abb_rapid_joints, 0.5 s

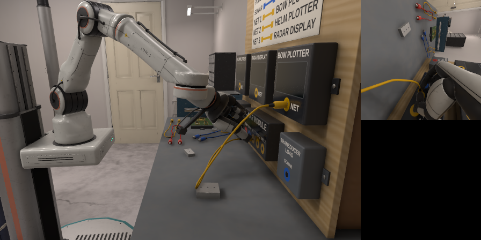R joints 38 34 91 -93 -71 16, 703 -258 936, 79 -11 -61, 6 99 -11, 2, tips 25 50 153, 26 81 156, 9 64 88, -15 61 79, -32 60 71. Torso joints 456. Base. Camera 449 -959 1175, 5 97 -23, 100 -5 -1
MoveAbsJ [37.7,33.8,91.1,-93.3,-71.1,15.7], vmax, fine, tool0;
g_MoveTo 1.7;
Set_thumb [24.7,49.8,153.2];
Set_index [25.7,81.5,156.1];
Set_middle [9.0,64.1,88.0];
Set_ring [-14.5,61.4,78.5];
Set_little [-31.7,59.8,71.5];
Set_torso [456.2];
Set_base [0.0,0.0,0.0];

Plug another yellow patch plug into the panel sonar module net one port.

MoveAbsJ [37.4,34.2,90.3,-93.3,-70.9,16.0], vmax, fine, tool0;
g_MoveTo 0.0;
Set_thumb [25.9,66.9,146.2];
Set_index [28.9,63.5,146.1];
Set_middle [9.0,63.7,88.3];
Set_ring [-14.7,62.0,78.8];
Set_little [-30.6,59.5,71.9];
Set_base [0.2,0.0,0.0];
